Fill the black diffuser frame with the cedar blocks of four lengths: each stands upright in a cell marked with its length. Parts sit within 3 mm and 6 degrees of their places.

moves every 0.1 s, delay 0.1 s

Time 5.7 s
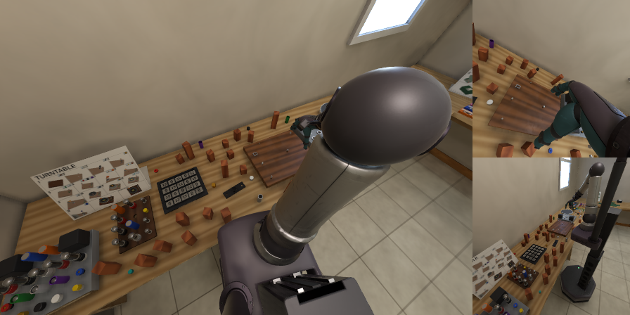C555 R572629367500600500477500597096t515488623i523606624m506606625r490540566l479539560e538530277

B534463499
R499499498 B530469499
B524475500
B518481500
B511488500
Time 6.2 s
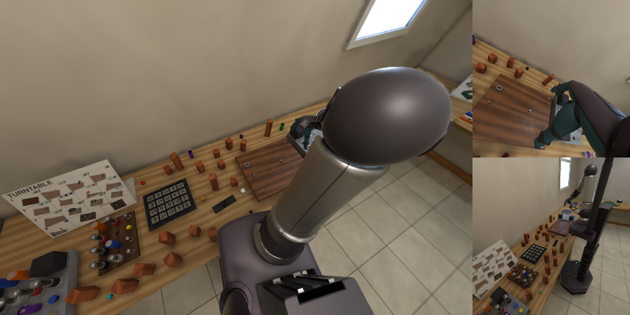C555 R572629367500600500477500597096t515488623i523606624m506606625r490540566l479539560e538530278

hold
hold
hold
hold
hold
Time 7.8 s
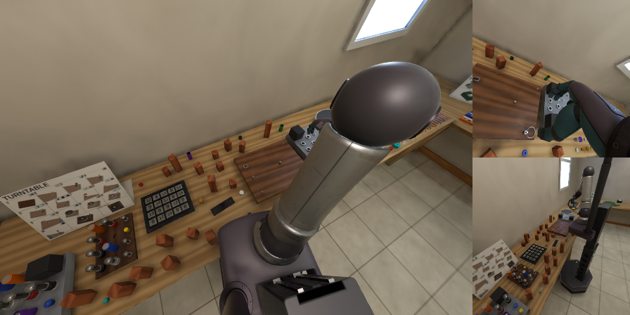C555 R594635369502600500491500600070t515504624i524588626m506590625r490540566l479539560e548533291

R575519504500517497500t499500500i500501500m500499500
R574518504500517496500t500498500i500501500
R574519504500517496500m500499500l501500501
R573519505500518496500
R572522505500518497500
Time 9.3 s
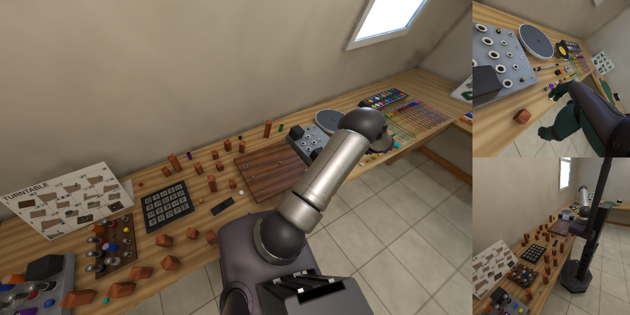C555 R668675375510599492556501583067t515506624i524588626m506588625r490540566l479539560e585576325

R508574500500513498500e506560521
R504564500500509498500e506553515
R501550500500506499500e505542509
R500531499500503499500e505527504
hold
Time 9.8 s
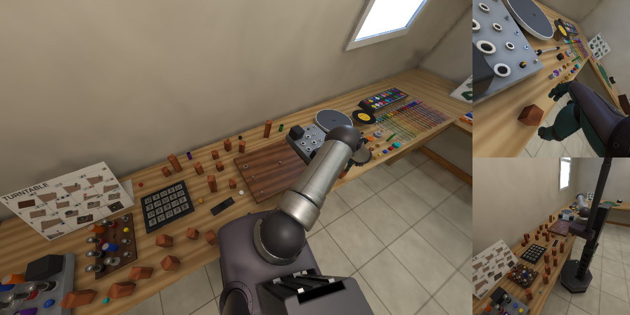C555 R674705375511599489570500572067t515506624i524588626m506588625r490540566l479539560e588598332

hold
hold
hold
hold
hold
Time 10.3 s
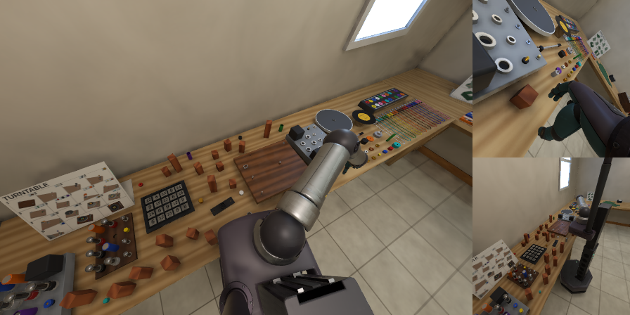C555 R674710375511599489571500571067t515506624i524588626m506588625r490540566l479539560e588601333

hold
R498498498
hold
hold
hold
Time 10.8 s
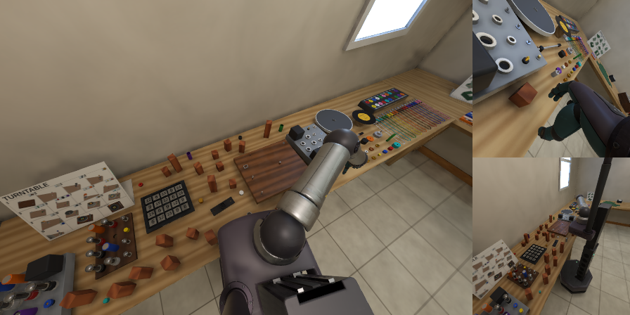C555 R673710375511599489571500571067t515506624i524588626m506588625r490540566l479539560e589601332

hold
R497496505501501501500
R494495512503503503500
R489495524506505506500
R486498531508507507500
R485500533508507507500
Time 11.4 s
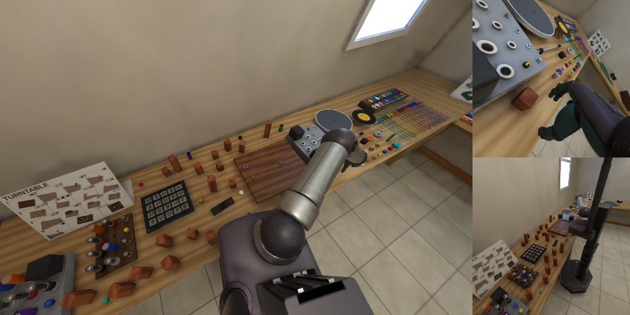C555 R672709378508599491572500569067t515506624i524588626m506588625r490540566l479539560e587602334

R488502527507506506500
R491502518
hold
hold
hold
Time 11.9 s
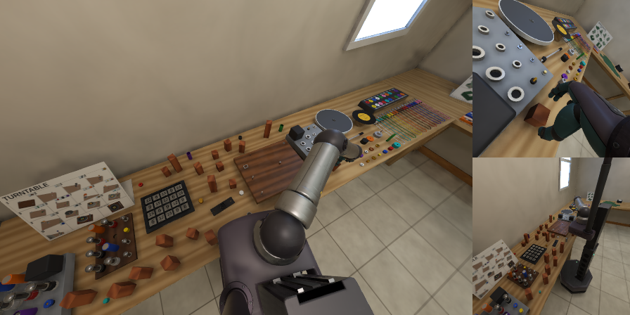C555 R668709388500600499577500564067t515506624i524588626m506588625r490540566l479539560e584606337

hold
hold
R499507499t500505500i500496500m500495500
R499515499501501500500
R499522499t500505500i500496500m500495500
R500524499t500504500i500496500m500495500
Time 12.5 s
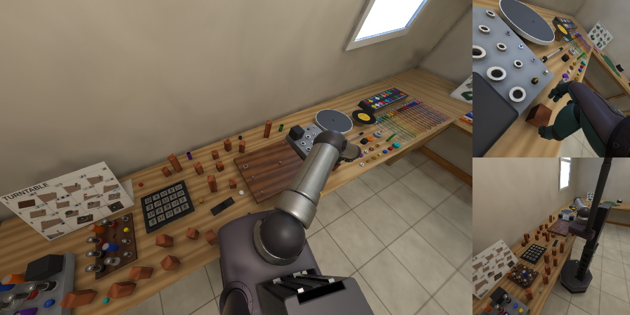C555 R667711389500600500577500564060t515509624i524585626m506584625r490540566l479539560e584608337

R500521499t500504500i500496500m500495500
R500516499t500504500i500495500m500495500
R499509499t500504500i500495500m500495500
Rt500504500i500495500m500495500
Rt500504500i500494500m500495500
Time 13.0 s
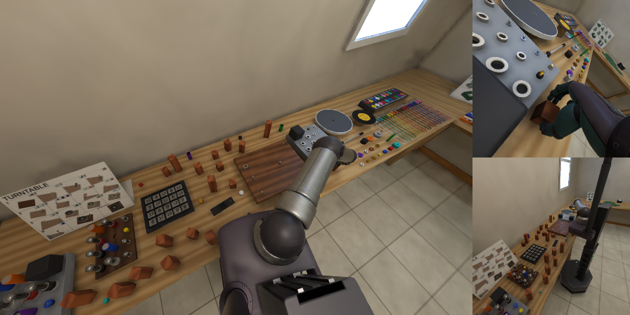C555 R667719389500600500578500563047t515515624i524578626m506577625r490540566l479539560e585614337

Rt500504500i500494500m500495500
Rt500504500i500494500m500495500
Rt500501500i500494500m500499500
Ri500498500m500499500
Rt500509499i499497499m500496499r500501498l500500499
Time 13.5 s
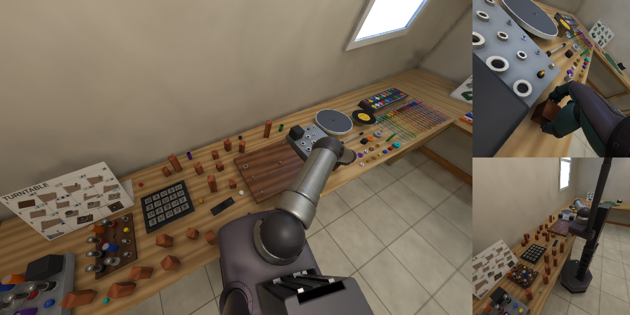C555 R667720389500600500578500563037t515518625i524570626m506571626r490540566l479539560e585615337

Rt501517497i499494498m500493498r500500497l500500497
Rt501521496i499491498m499491497r500500497
Rt501519496i499491498r500500497l501500497
Rt501520495i499489497m500489496r500500497
R499497499r500500497l501501498
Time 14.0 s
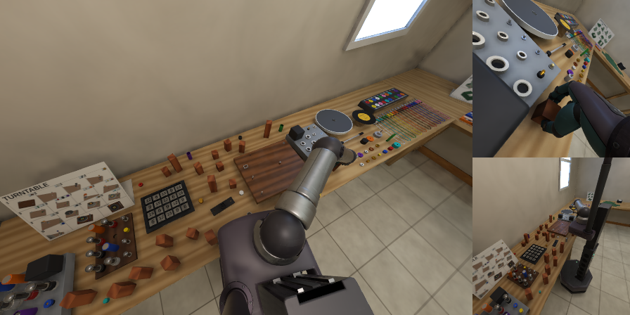C555 R667720389500600500578500563035t515520625i524570626m506570626r490540563l479539557e585615337

R499486499r500500497l500500498
R499470499500499500500
R498449499t502520496i499490498m499490497r500500497l500500498
R496432499500498500500e487448502
R489422498500496500500e482437499
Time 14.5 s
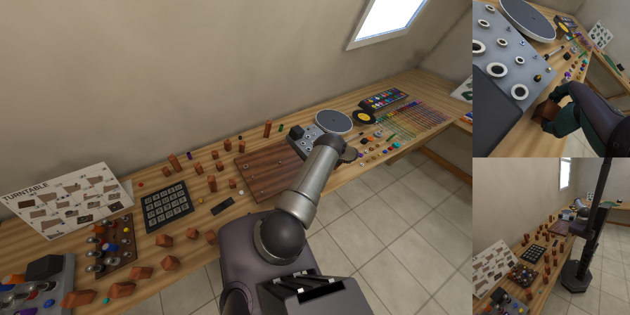C555 R667715389500600500577500563035t515520624i524569625m507570625r491540559l479539554e584608337

R481420496500494500500r499501499l500501499e478432495
R467423495500492500500e474427490
R454430493500491500500e469427486
R440441492500490501500t503520495r500501499l500501499e465429482
R430452491500490501500
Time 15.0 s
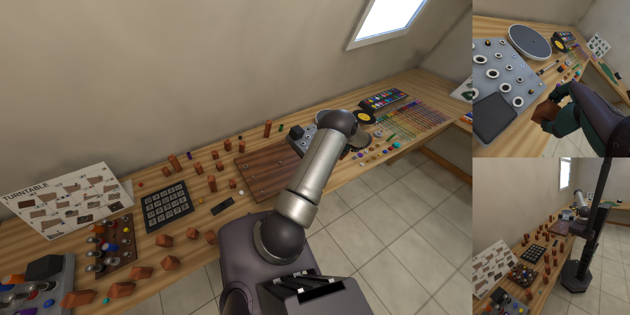C555 R659683388501600501572499569035t515520624i524569625m506570625r490541557l479541552e576581334

R422464490500489501500
R418474489499489500500r500502499
R415483488499488500500
R414489488499488500500
R416494488500489501500
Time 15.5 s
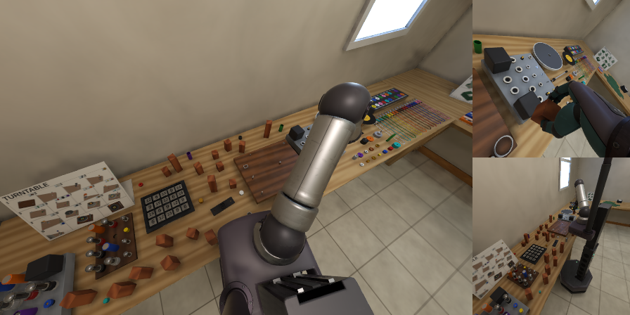C555 R630668385500600501561499579035t516520624i524570626m506570625r490543556l478541551e563556323

R419498488500489501500
R419501487500489501500
R418501487500488500500
R415501487500487500500
R413501487500487500500
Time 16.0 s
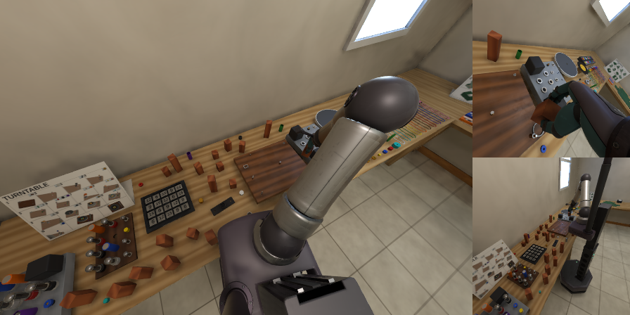C555 R600668381500600500550500586035t516520624i524570626m506570625r490543556l478541551e568545306

R412501487500487500500
R413502486500487500500
R413503485500487501500t501520496e493498503
R414503484500487501500
R414504483500487501500
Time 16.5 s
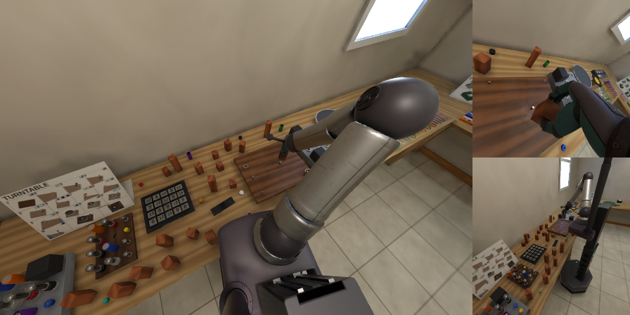C555 R563669376501600500533500594035t516520624i524570626m506570625r490543556l478541551e567543302

R415504482500487500500
R415503481500487500500e482504521
R415503481500487500500
R415503480500487501500
R415504480500487501500
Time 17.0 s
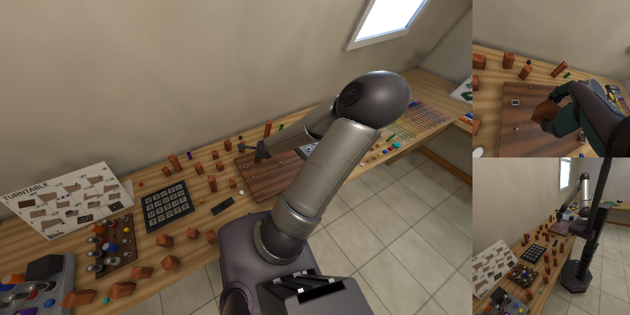C555 R529670369501600500515500599035t516520624i524570625m506569625r490543556l478541551e561544309

R415504479500487501500e469512531
R416503479500487501500e466514531
R416503478500487500500e463516532
R416503477500487500500e458518531
R416503476500487500500e454519529
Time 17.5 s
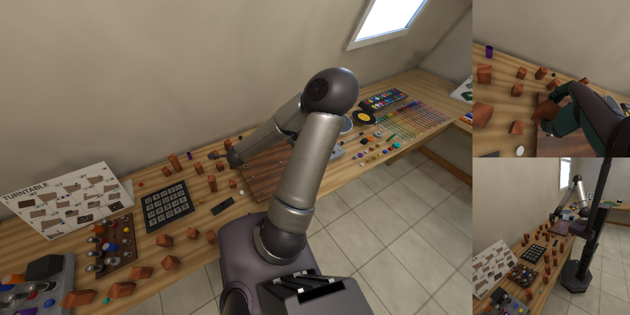C555 R495672361500600500498500600035t516520624i524570625m506569625r490543556l478541551e548548321

R416504476500488501500e451521527
R417505476500488501500e448523524
R417506475500488501500e445525521
R418508475500488500500e443528518
R418511475500489500500e441531515
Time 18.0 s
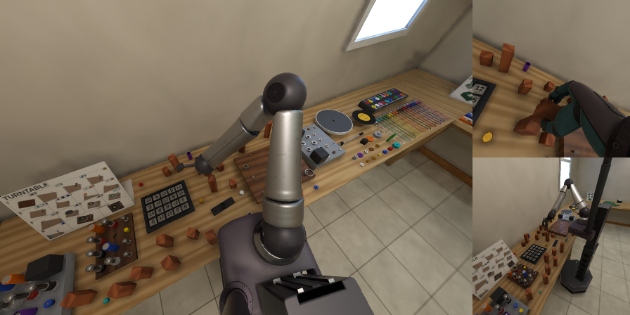C555 R462674352500600500481500598035t516520624i524570625m506569625r490543556l478541551e529557331

R420516475501489500500e440536512
R421521475500490501500
R424529476500490501500
R428537478500490501500t500520495
R437548480501490501500
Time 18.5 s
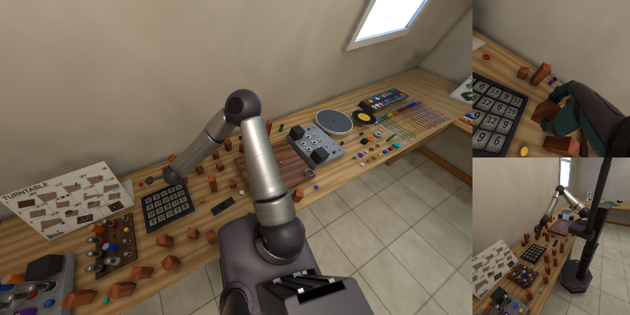C555 R429681343500600500466500594035t516520624i524570625m506569625r490543556l478541551e505570336

R448558483501491501500e448558499
R463560487501492501500e459555499
R478556492500494501500e471549500
R490540496500496501500e482535500
R497523498
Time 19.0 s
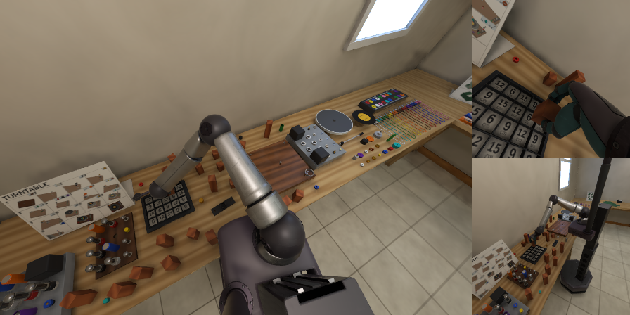C555 R409702337500600501455499589035t515520624i524569625m506570625r490543556l478541551e486591336

hold
hold
hold
hold
hold
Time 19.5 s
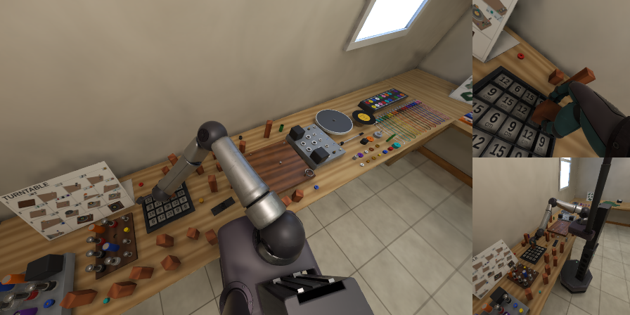C555 R408708336499600500454499589035t515520624i524569625m506570625r490543556l478541551e484596336

hold
Rt502520495
R503499500
hold
hold
R502499500500500499500
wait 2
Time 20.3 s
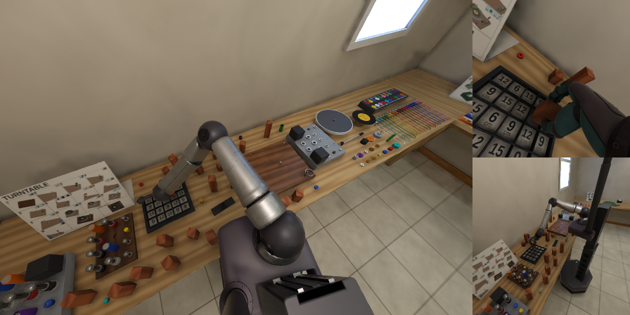C555 R408708337499600500454500589035t515520624i524569625m506570625r490543556l478541551e484596336

hold
R501504498501500501500
R501509496
R502514496
R501516497
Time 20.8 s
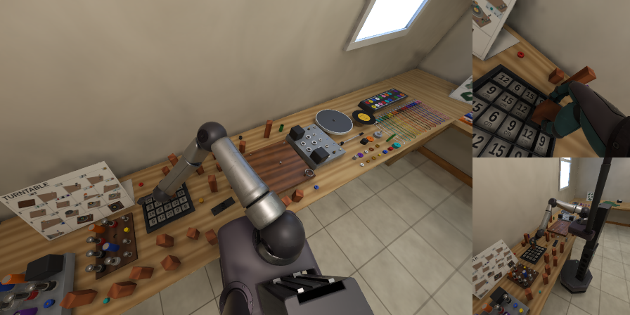C555 R408710336499600501454499589035t515520624i524569625m506570625r490543556l478541551e483597336

R501517498t503520495
R502517499
R502512499
hold
hold
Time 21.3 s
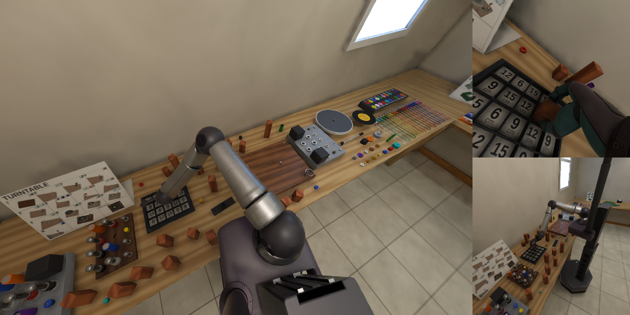C555 R409717336499600501454499589035t516520624i524570626m506570625r490543556l478541551e482601336

hold
R501498499t501515497i499492498m500493498
Rt500505499i500497499m500498499
Rt500499500i500501500m500501500
Rt500497500i500503500m500503500
R501498500t500496500i500505500m500505500
Rt500484500i500518500m500518500r500498504l500499501
Rt499488500i500515500m500515500r500499504l500498505
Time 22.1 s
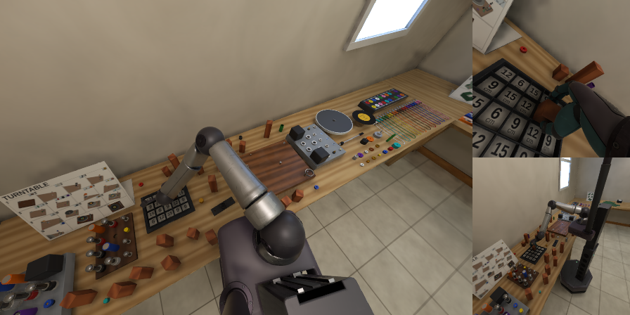C555 R409717336499600501454499589041t516516624i524573625m507573625r490543556l478541551e481602335

Rt499493500r500498507l500499504
Ri499502500
R501496499r500500503l501500502
R501487499t500501500r500500502
R503475501r500500502l500500502
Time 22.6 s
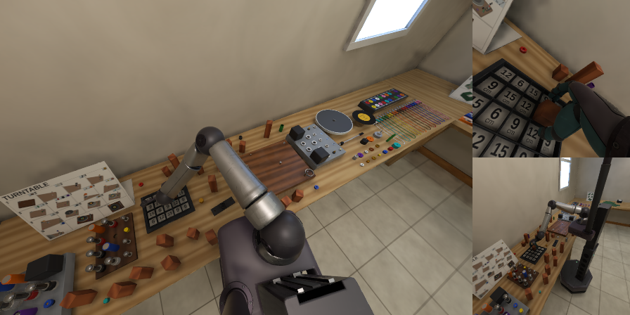C555 R409716336499600501454499589068t515505624i524588626m507588625r490540563l478540556e481601336

R507462508500501500500l500500502e515474504
R515457517r500500502
R525461531
R534470542500501500500l500500501
R540479550500502500500
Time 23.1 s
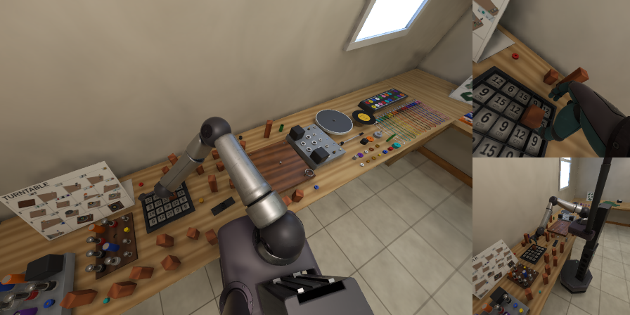C555 R412703341499600501454499589067t515506624i523588626m507588625r490540566l478540559e488591338

R543487554l500499501
R544492555500502500500e542489514
R544495556500502500500e540493513
R544498556500502500500e539496512
R544499556500502500500e536497510
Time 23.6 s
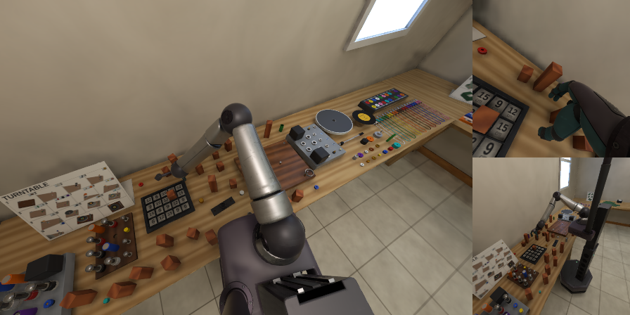C555 R426698359499600501456499590067t515506624i523588626m507588625r490540566l478539560e505584343

R544501556500502500500e533499509
R544502556500503500500e531501508
R544504556e529503507
R544505556500502500500e526506507
R544507556500502500500e524508507
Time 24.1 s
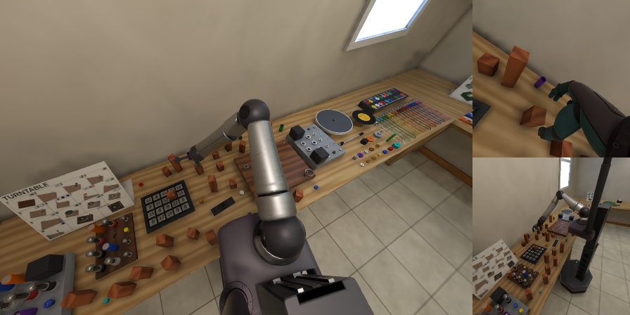C555 R444699384499600501459499591067t515506624i523588626m507588625r490540566l478539560e518583347

R544509555500502500500e520511507
R543513554500502500500e517516508
R539517548500502500500e513520508
R530520537e508522508
R520520524e505522507
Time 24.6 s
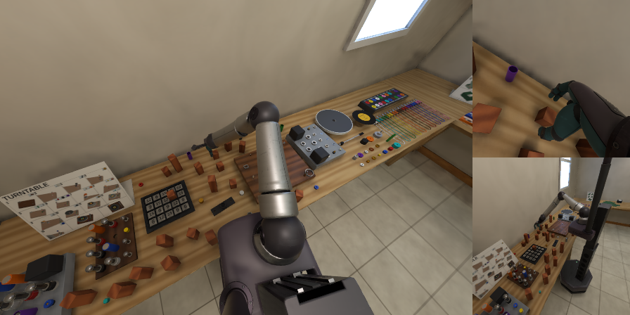C555 R461704406500600500462500592067t515506624i523588626m507588625r490540566l478539560e526588349

R511513513
hold
hold
hold
hold
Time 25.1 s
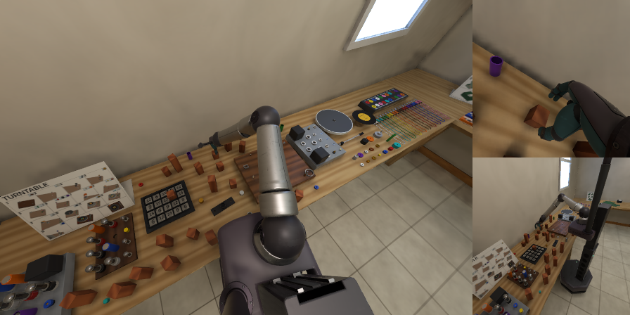C555 R466709413500600500462500593067t515506624i523588626m507588625r490540566l478539560e528593351

hold
hold
R500500498
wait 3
R500507498t500504500i500498500m500496500
R500515498t500505500i500497500m500495500
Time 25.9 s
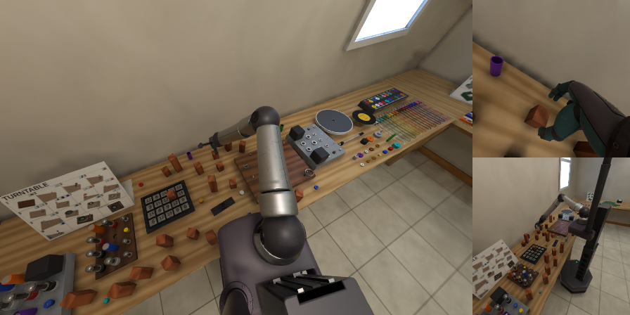C555 R465709412500600500462500593067t515506624i523588626m507588625r490540566l478539560e527593351

R501523498500500499500t500505500i500497500m500495500
R501525499t500505500i500496500m500495500
R501523499t500504500m500495500
R501517499t500504500i500496500m500495500
R501510499t500504500i500496500m500495500
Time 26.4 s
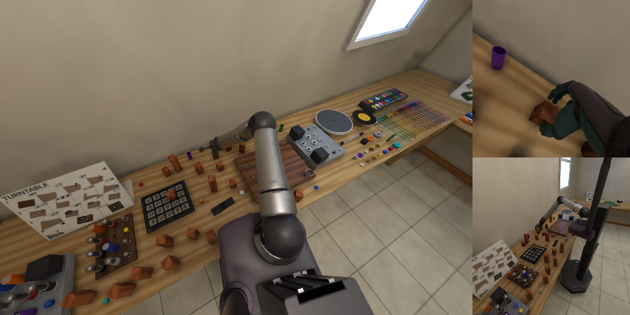C555 R465718412501600500462500593052t515513624i523582626m507579626r490540566l478539560e526599352

Rt500504500i500495500m500495500
Rt500504500i500495500m500495500
Rt500504500i500495500m500495500
Rt500504500i500494500m500495500
Rt500504500i500494500m500494500
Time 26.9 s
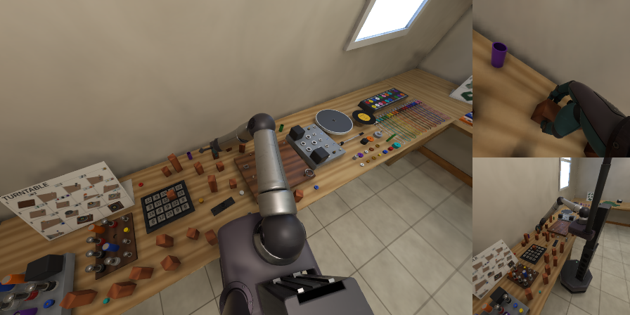C555 R465720412501600500462500593040t515519624i523575626m507572626r490540566l478539560e526602353

Rt500499500i500494500m500500499
hold
Rt500508499i500497499m499495499r500500499l501500499
Rt501517497i500494498m499491498r500500497l501500497
Rt501522495i499492497m499490497
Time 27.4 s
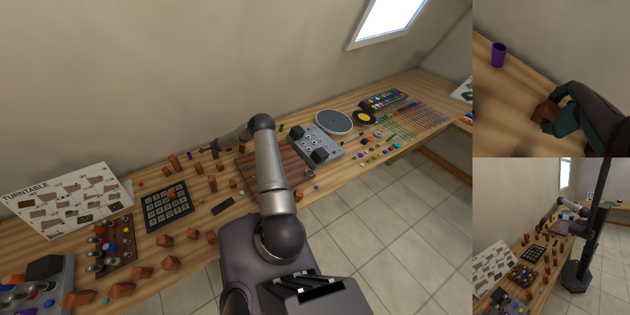C555 R465720412501600500462500593036t515518625i524570626m506570625r490540566l479539559e526602353

Rr500500497l501500497
R501498499i499491498m500490497r500500497l501501497
R501490499
R500479498r500500497l500500498
R499463494l500500498e504470494
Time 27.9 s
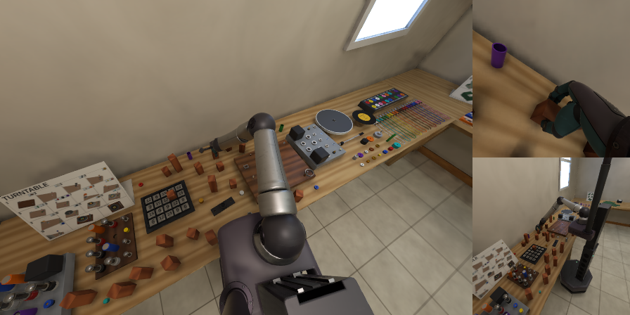C555 R465719412501600500462500593035t515520624i524570625m506570625r491540561l480540555e526601353

R496450487500499500500r499500497l500500498
R491445476500498500500
R487447464
R482455452500498500500r500501498l500501499
R478463443500498500500
